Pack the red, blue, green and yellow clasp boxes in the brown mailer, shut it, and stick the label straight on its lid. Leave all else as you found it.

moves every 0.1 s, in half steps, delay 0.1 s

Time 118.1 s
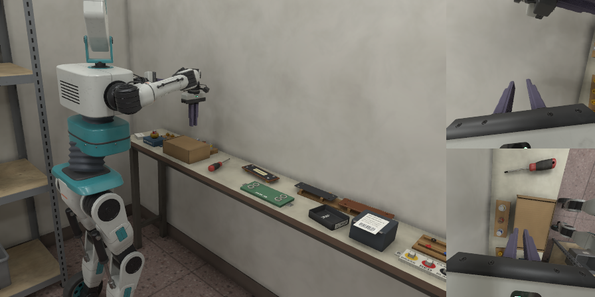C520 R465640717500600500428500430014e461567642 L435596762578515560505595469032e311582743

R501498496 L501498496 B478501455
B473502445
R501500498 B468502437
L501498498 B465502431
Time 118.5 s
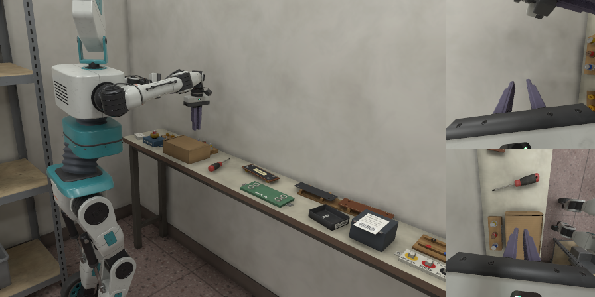C520 R470640697500600500420500440014e457567623 L447596745585515550501595469032e321582743

R499498498 B464502427
B464502426
B465503427
B466503431
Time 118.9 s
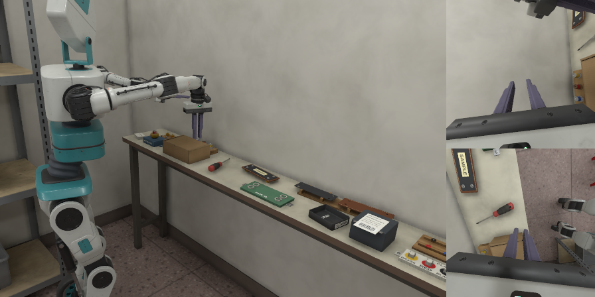C520 R473640662500600500409500459014e444566592 L461596714594515530494595470032e337582739

B469502437
B474501446
L500502500 B479501456
R501502502 B485501468
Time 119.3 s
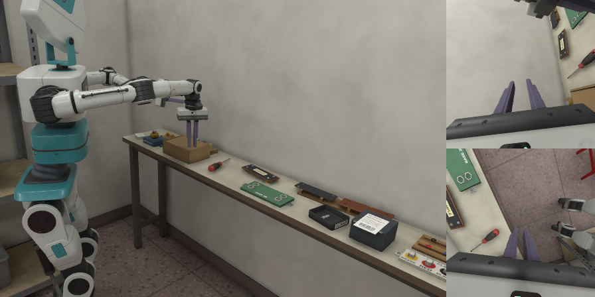C520 R469640631500600501403500477014e428566569 L467596685598515511489595471032e351582733

L499502504 B491500481
B498500492
R501502502 L501502504 B506500493
B516500484
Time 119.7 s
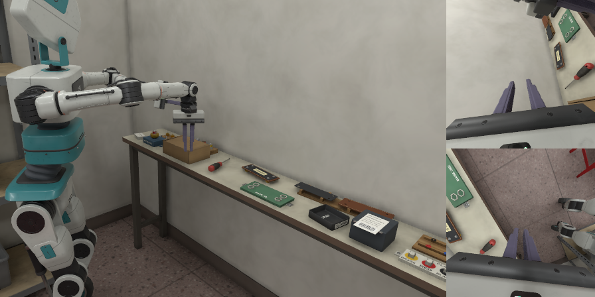C520 R466640621500600500401500484014e421567561 L468596675599515505487595472032e355582731

R502502501 B526499472
R503502497 L506502495 B535498462
B544498453
R503500497 B551498445
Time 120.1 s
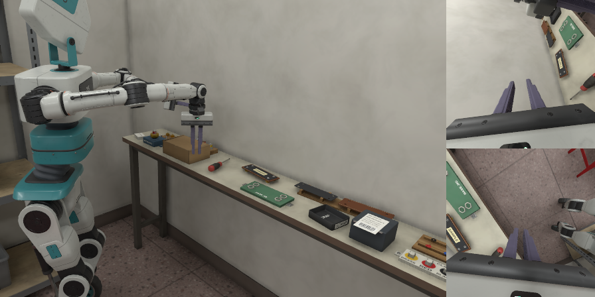C520 R478640612500600500400500491014e428567556 L483596665599515497485595473032e375582730

B557497438
R501502498 L503500497 B561496433
B565495429
B567495426
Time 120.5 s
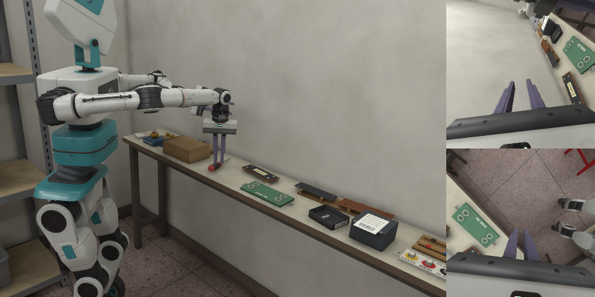C520 R503640585500600500400500510014e443566539 L518596637597515479480595476032e424582720

B568495426
B567496427
L498500499 B564496430
B560496434
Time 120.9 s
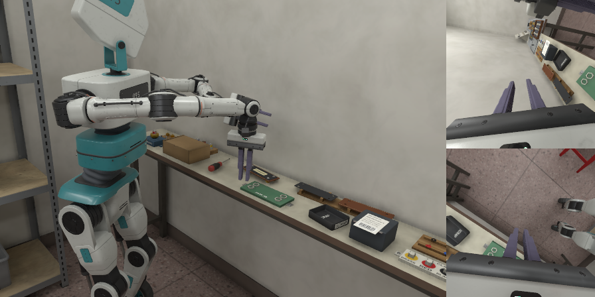C520 R525640547500600500405500532014e457566516 L552596594589515458475595482032e478582696

B556496439
B550497446
B542498454
L497498503 B533499463
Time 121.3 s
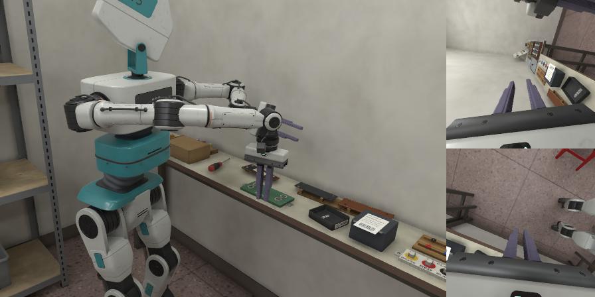C520 R537640512500600501413500549014e464567494 L572596552580515442472595487032e519582667

B524500473
R499498504 L499498504500500500500 B514500484
R501498504 L500498506
hold
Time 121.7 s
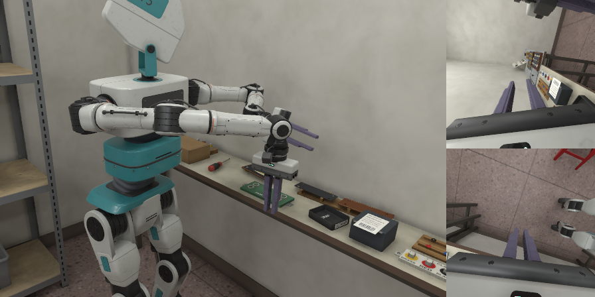C520 R540640495500600501418500557014e466567484 L578597533575516435471595489032e536582651

hold
hold
hold
hold
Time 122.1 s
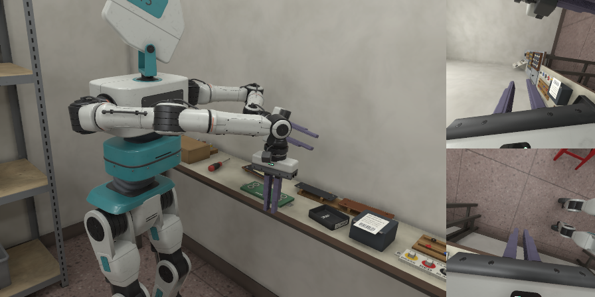C520 R540640496500600500417500556014e466567484 L578596534575515435471595489032e535582652

hold
L508516494
L519536487500498500500
L532562476498494499500
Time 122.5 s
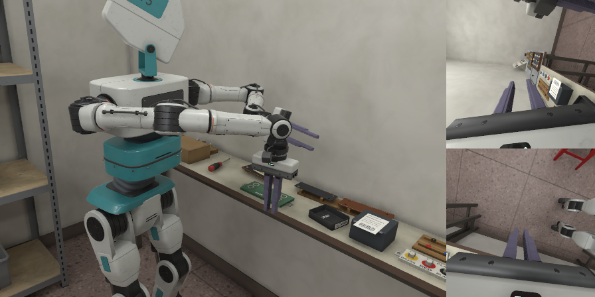C520 R540640496500600500418500557014e466567484 L579597533575515435471595489032e535582652

L545584470497488497500
L552596466499484498500
L556598467499480498500e512552418
L556598467499476498500
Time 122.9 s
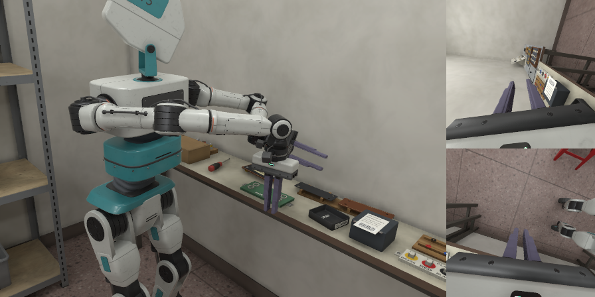C520 R540640496500600500418500557014e466567484 L588614527580514441473595486032e538592641

L554598466499472498500
L554598466501472498500
L552600466500472500500e478554393
L551600470501476502500e471546395
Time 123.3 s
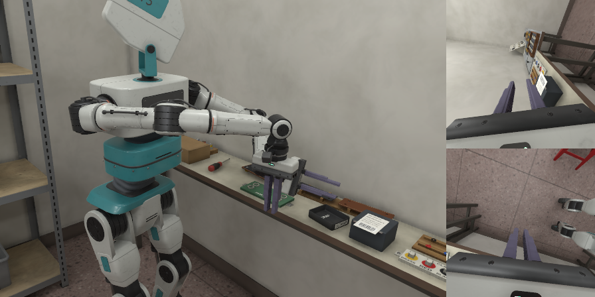C520 R540640496500600500418500557014e466567484 L600636519590511457479596480032e538605620

L545594470503480505500e465540404
L534574479502488507500e470528428
L521548486500494506500
L512524495
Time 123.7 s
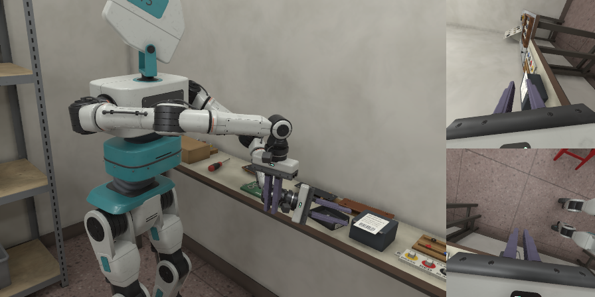C520 R540640496500600500418500557014e466567484 L609655513595514471479595478032e531614599

hold
hold
hold
hold
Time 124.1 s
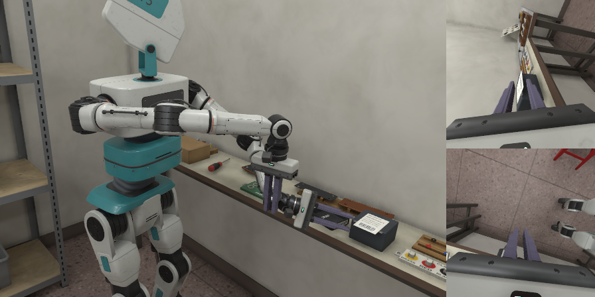C520 R540640496500600500418500557014e466567484 L611658512595515472478595478032e529615597

R481496501497496503500 L518502501
R458488500494492506500 L537504501
R429480501489488509500 L545502503
R401474501486486512500 L539502501500500500491
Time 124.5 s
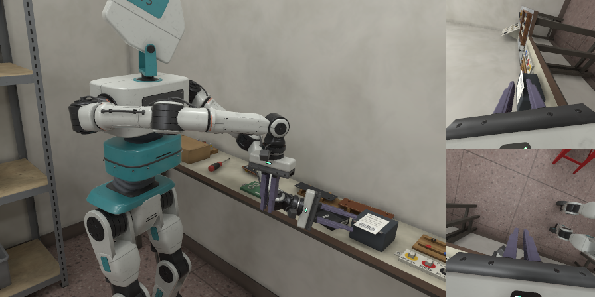C520 R536639496498600498416499554014e464564481 L615659513595515472478595478032e529615595

R391470502486484510500 L523500501
R394470503488484507500 L503498497502502501482
R417478504491488503500 L495498494
R447486503496494501500 L497498497500500500471
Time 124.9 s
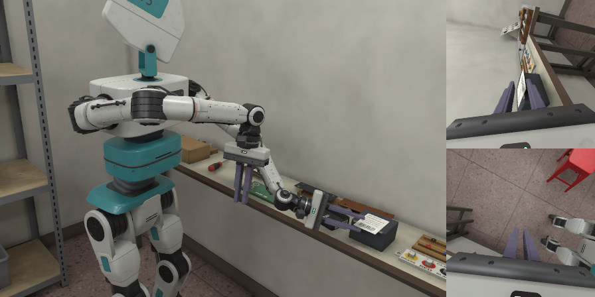C520 R514633496493599487410500544014e453554470 L620659513595515472478595478029e528614593

R477494501 L499498498
R494498500 L500496500
L500480500
R500500500499500502500 L498460499
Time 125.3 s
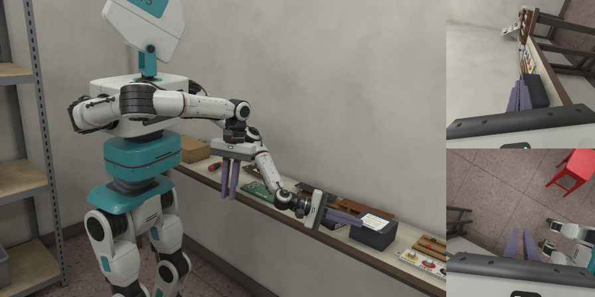C520 R507631497494599484409501541014e449551467 L620658512595516472478595478000e529614593

L497436497500506500500
L494420498500516500500e540456560
L478410504499530502500e546444596
L456408508499542502500e539442620
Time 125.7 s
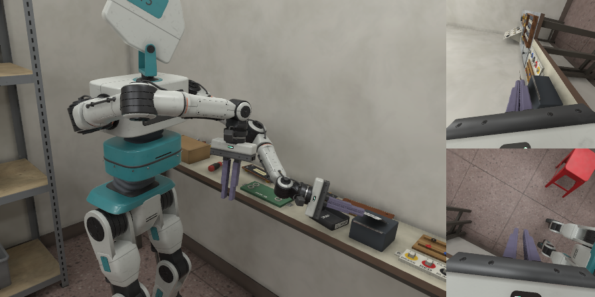C520 R507631497493598484409500541014e450551467 L619645512593516466477595480000e534608601

L430412516499552502500e525440637
L409424525500556500500e508438645
L396436533502558499500
L388444539502558499500
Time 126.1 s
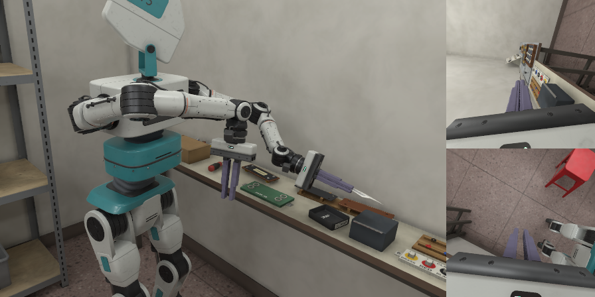C520 R507631497493598484409500541014e450551467 L605627515575517436470595489000e540595629

L385450542502556499500
L384454546502556499500
L381456547502556499500
L381456547502556499500
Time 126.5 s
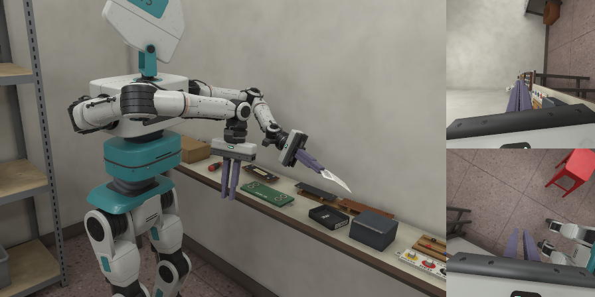C520 R507631497493598484409500541014e450551467 L580615525544518412470595504000e533586655

L381454547503556497500
L380452549502558499500
L379450547502558501500
L378450544500556500500
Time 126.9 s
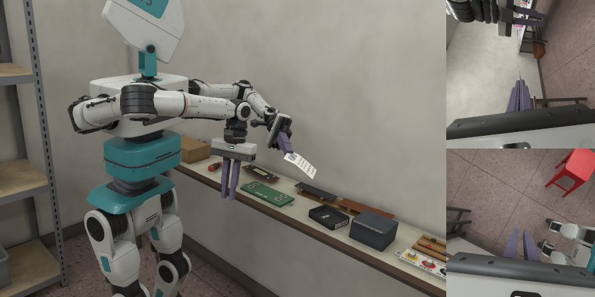C520 R507631497493598484409500541014e450551467 L554605535505519402476595517000e523581670

L377448540499556502500
L376448538499556504500
L379448534498552506500
L382448531498548506500
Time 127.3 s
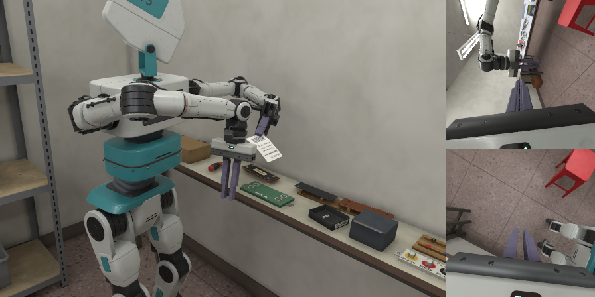C520 R507631497493598484409500541014e450551467 L528594544466519408484595526000e519578675

L405456523498538506500
L435470516498526506500
L466484509499516504500
L489496503
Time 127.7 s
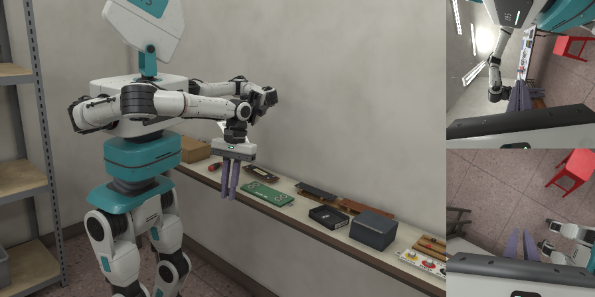C520 R507631497493598484409500541014e450551467 L507584549442516420488595528000e520578673

hold
hold
hold
B497500505
B493500514
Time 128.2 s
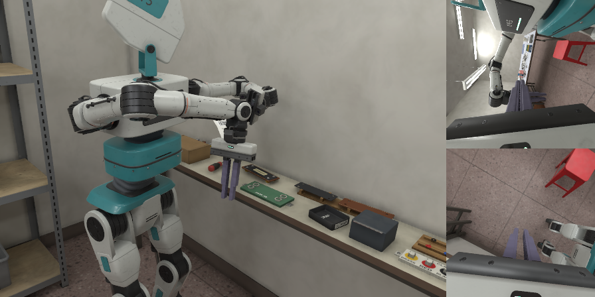C520 R507631497493598484409500541014e450551467 L506584550439516422488595528000e521578673

B487500525
L499498504 B481499536
B476499547
R499498504 B472499556
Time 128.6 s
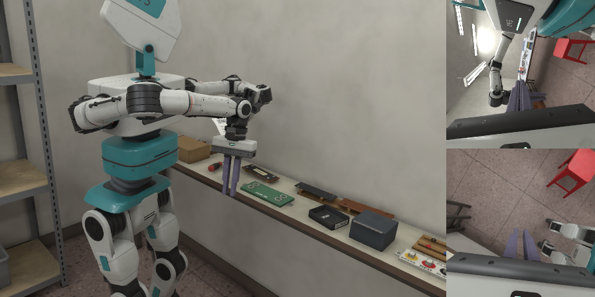C520 R508631506494598484406500535014e453551472 L503584559445516418486595528000e509578682

L499500502 B469498564
R501500502 B465497570
B463497574
B462498576
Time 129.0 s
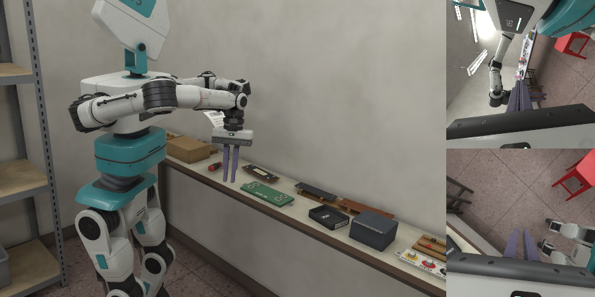C520 R508631530497598483401500517014e460551487 L493584581461516409481595524000e476578704

B462498577
L500500500 B462497576
B463497573
B465498569
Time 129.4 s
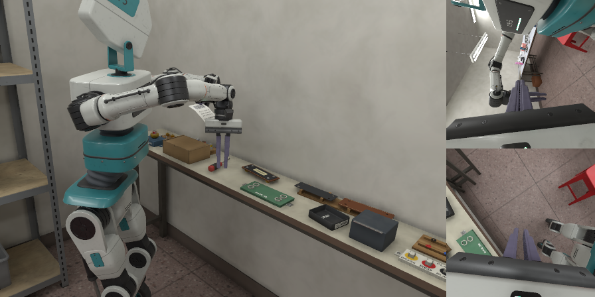C520 R501631560501598482400500493014e465552507 L475584606484515403476595519000e429578721

B469498563
B473498556
B477499547
R501500498 B482500536
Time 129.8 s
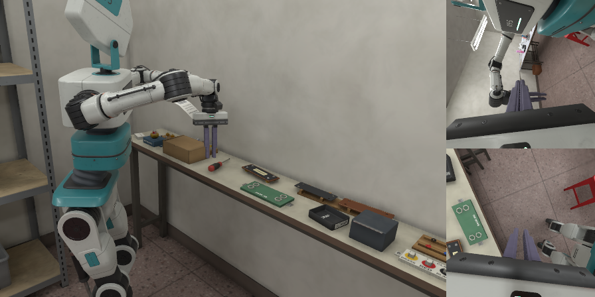C520 R490631582505598483403500474014e465551523 L456584623503515401473595514000e389578726

R501500498 B487500525
B493500514
R503502497 L503500497 B499500507
B505500510
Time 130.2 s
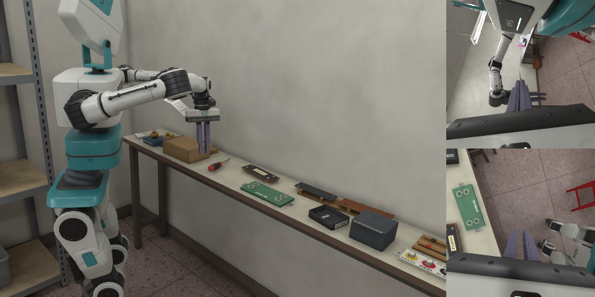C520 R484631591506598483406500466014e464551530 L446584629511516402472595512000e371578727

B510500521
B516500533
R499500504 B521501545
B526501555
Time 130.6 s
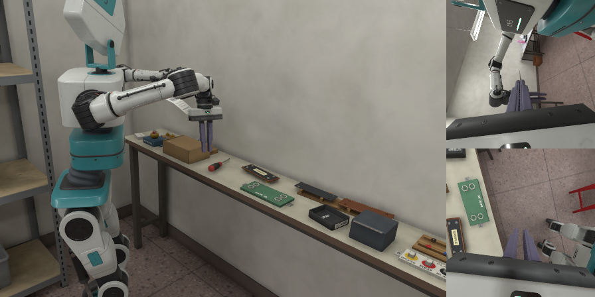C520 R488631598507598484408500460014e471551536 L448584633517516403471595510000e367578727

B529502562
L499502502 B532502568
B534502573
R499500502 L499500502 B535503577
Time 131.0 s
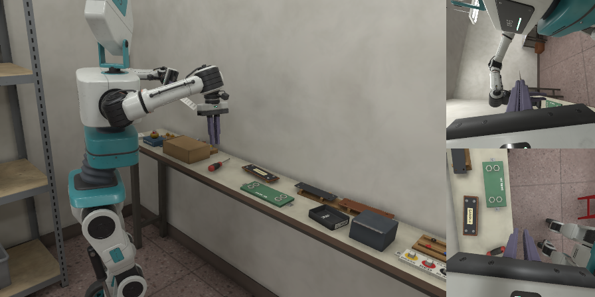C520 R496631624510598485417500444014e491551560 L450584651535516407469595505000e353578728

B536503577
B535503575
R500500500 B534502572
B531502567
